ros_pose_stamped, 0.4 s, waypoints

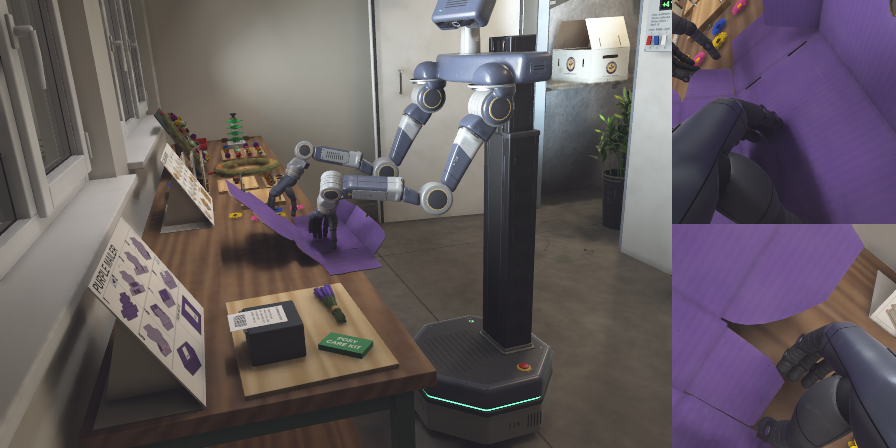R 623 -248 786, -7 13 -99, 100 3 -7, 44, tips 15 17 125, 21 77 126, 4 77 125, -12 77 122, -28 79 109. L 532 0 755, 1 -2 -100, -4 100 -2, 96, tips 16 10 123, 21 -106 124, 4 -106 125, -13 -107 122, -28 -104 102. Base. Camera 932 1650 1346, -24 -92 -30, -96 27 -7
right_pose: {position: {x: 0.6234, y: -0.2481, z: 0.7856}, orientation: {x: -0.696, y: -0.714, z: -0.023, w: 0.072}}
right_gripper: {position: 0.0443}
right_thumb: {thumb_x: 0.0150, thumb_y: 0.0174, thumb_z: 0.1247}
right_index: {index_x: 0.0207, index_y: 0.0768, index_z: 0.1255}
right_middle: {middle_x: 0.0043, middle_y: 0.0767, middle_z: 0.1255}
right_ring: {ring_x: -0.0123, ring_y: 0.0768, ring_z: 0.1216}
right_little: {little_x: -0.0275, little_y: 0.0790, little_z: 0.1093}
left_pose: {position: {x: 0.5320, y: 0.0000, z: 0.7553}, orientation: {x: -0.020, y: 1.000, z: -0.012, w: 0.006}}
left_gripper: {position: 0.0960}
left_thumb: {thumb_x: 0.0158, thumb_y: 0.0097, thumb_z: 0.1230}
left_index: {index_x: 0.0209, index_y: -0.1057, index_z: 0.1239}
left_middle: {middle_x: 0.0042, middle_y: -0.1057, middle_z: 0.1251}
left_ring: {ring_x: -0.0128, ring_y: -0.1066, ring_z: 0.1219}
left_little: {little_x: -0.0281, little_y: -0.1044, little_z: 0.1022}
base: {forward: 0.0000, left: 0.0000, turn_left: 0.000}

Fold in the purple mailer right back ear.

right_pose: {position: {x: 0.5614, y: -0.2229, z: 0.8060}, orientation: {x: -0.644, y: -0.765, z: -0.016, w: -0.008}}
right_gripper: {position: 0.0442}
right_thumb: {thumb_x: 0.0151, thumb_y: 0.0174, thumb_z: 0.1248}
right_index: {index_x: 0.0206, index_y: 0.0765, index_z: 0.1247}
right_ring: {ring_x: -0.0123, ring_y: 0.0766, ring_z: 0.1216}
right_little: {little_x: -0.0275, little_y: 0.0786, little_z: 0.1093}
left_pose: {position: {x: 0.5291, y: 0.0021, z: 0.7455}, orientation: {x: -0.020, y: 1.000, z: 0.000, w: 0.000}}
left_thumb: {thumb_x: 0.0159, thumb_y: 0.0079, thumb_z: 0.1234}
left_index: {index_x: 0.0208, index_y: -0.1056, index_z: 0.1239}
left_middle: {middle_x: 0.0041, middle_y: -0.1028, middle_z: 0.1261}
left_ring: {ring_x: -0.0128, ring_y: -0.1064, ring_z: 0.1219}
left_little: {little_x: -0.0282, little_y: -0.1042, little_z: 0.1024}
base: {forward: 0.0000, left: -0.0001, turn_left: 0.000}
